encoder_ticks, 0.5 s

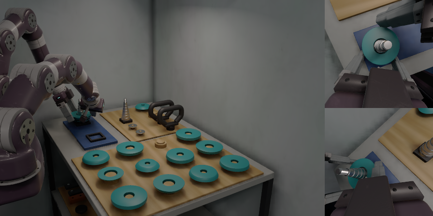R joints -51 60 18 51 66 14 -64, 458 382 63, 27 68 -68, 85 -50 -16, 0. L joints 50 21 36 96 48 32 -122, 372 424 51, 35 -20 -92, -49 -87 0, 82. Torso joints 673. Base. Camera 24 -967 579, 48 81 -33, 86 -51 1
1465,2731,2248,2623,2794,2203,1318,0,2617,2285,2454,3145,2597,2411,660,82,673,0,0,2048

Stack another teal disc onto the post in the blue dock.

1463,2736,2261,2607,2811,2212,1307,0,2613,2291,2465,3136,2617,2405,644,79,673,0,0,2048
